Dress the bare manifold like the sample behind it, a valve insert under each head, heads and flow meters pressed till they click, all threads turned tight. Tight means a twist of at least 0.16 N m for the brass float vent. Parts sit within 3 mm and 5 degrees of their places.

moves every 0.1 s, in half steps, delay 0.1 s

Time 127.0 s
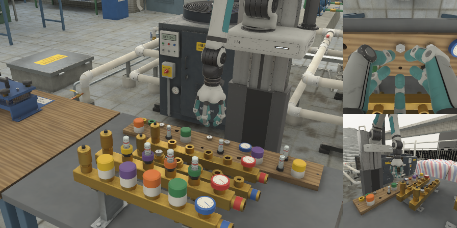C528 R540656531500600500514500401035t500474647i525492647m515521646r485520647l476492646e560498561

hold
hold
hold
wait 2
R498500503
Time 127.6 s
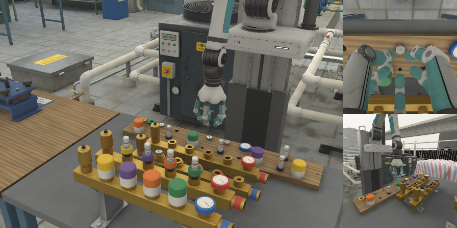C528 R540656531500600500514500401035t500474647i525492647m515521646r485520647l476492646e560498561

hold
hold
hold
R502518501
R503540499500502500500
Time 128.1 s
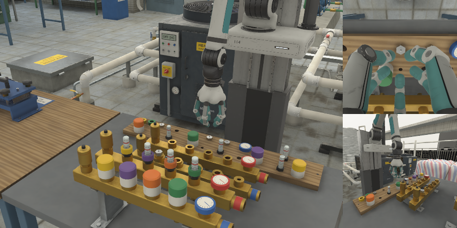C528 R540656531500600500514500401035t500474647i525492647m515521646r485520647l476492646e560499560

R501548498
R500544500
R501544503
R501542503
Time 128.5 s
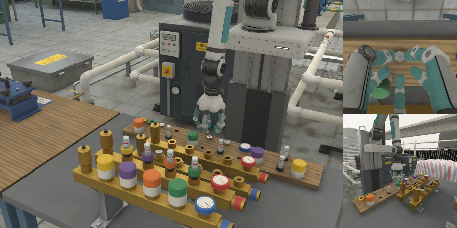C528 R540667530500600500513500401035t500474647i525492647m515521646r485520647l476492646e556507554

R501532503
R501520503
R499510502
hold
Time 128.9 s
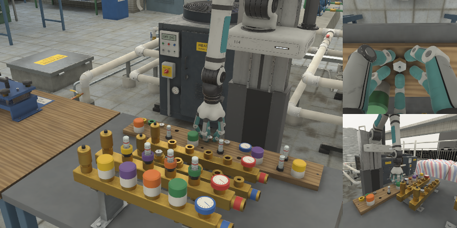C528 R541673531500600500513500401035t500474646i525492647m515521646r485520647l476492646e554511551

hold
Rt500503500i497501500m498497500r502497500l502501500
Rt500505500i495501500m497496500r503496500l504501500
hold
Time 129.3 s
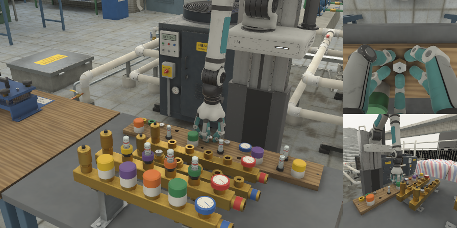C528 R541673530500600500513500401033t500476646i524492647m514520647r486519647l476493646e554511551

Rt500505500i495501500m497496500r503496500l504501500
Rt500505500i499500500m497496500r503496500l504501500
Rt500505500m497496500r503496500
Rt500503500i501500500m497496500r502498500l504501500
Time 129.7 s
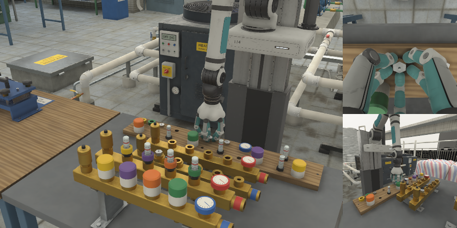C528 R541673530500600500513500401022t500481647i521493647m511515647r489515647l481494646e554511551

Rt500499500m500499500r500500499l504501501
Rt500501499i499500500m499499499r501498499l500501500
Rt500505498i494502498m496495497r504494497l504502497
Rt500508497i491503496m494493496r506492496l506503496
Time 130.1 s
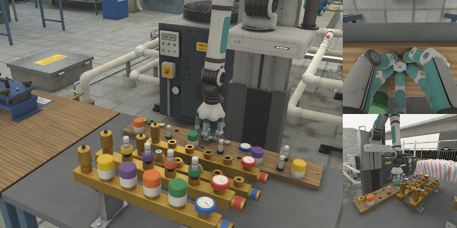C528 R540673530500600500513500401021t500481647i521493647m511514647r489515647l483494647e554511551

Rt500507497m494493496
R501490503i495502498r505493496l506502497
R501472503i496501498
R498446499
